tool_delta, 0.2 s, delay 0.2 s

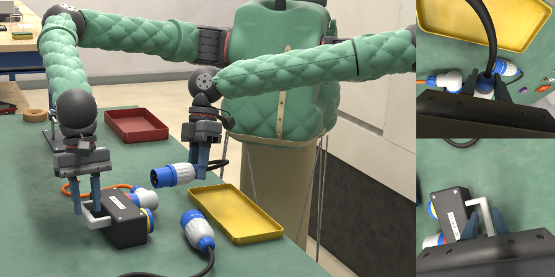R -231 572 1194, 13 97 -22, -87 0 -50, 30. L -4 538 1320, -7 91 -40, 47 -32 -82, 32. Camera 651, 1 32 95, 100 -4 0

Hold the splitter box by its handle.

R501500528500500500500 L500500500500500500490
